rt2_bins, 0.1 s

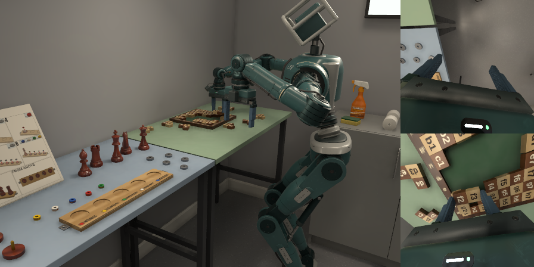R 521 -255 866, -1 0 -100, 93 -36 -1, 58. L 266 439 1013, 0 1 -100, -86 50 0, 110. Base. Camera 23 1690 1373, 28 -91 -31, -95 -30 2

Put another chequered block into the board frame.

0 130 126 127 128 128 133 145 128 128 128 128 128 128 0 128 128 128
